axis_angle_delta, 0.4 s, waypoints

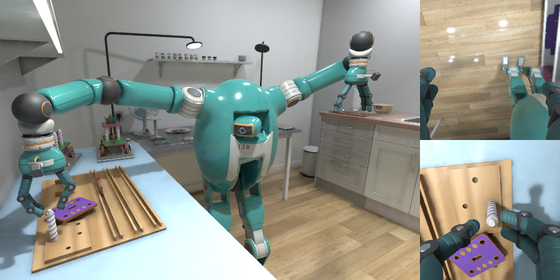R 385 -679 112, 0 0 -100, 18 -98 0, 25, tips 0 -21 145, 12 20 146, -12 21 146. L 316 313 299, 0 0 -100, 0 -100 0, 126, tips 0 75 145, 12 -74 147, -12 -74 147. Base. Camera 1019 -487 414, -92 31 -25, 32 95 0

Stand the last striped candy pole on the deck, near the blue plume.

right position: 0.0 0.0 -2.1; rotation: -0.39 -0.81 0.44 0.1; gripper: 2.5; thumb: 0.0 -0.1 0.0; index: 0.0 0.0 0.0; middle: 0.0 0.0 0.0
left position: 0.0 0.0 0.0
